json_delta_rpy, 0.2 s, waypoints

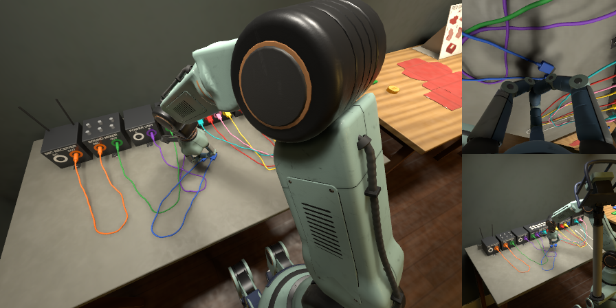R 461 110 52, 12 -21 -97, 49 -84 24, 0, tips 0 1 138, 7 -3 122, -7 -3 123. Base. Camera 48 180 589, 56 -25 -79, -41 -91 0

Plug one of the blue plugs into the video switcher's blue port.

{"arm": {"grip": 0.10, "thumb": {"thumb_x": 0.0, "thumb_y": 26.0, "thumb_z": -24.0}, "index": {"index_x": -15.4, "index_y": -1.5, "index_z": -12.7}, "middle": {"middle_x": 15.9, "middle_y": -2.7, "middle_z": -13.7}}, "base": {"forward": -0.1, "left": 0.0, "turn_left": 0.0}}
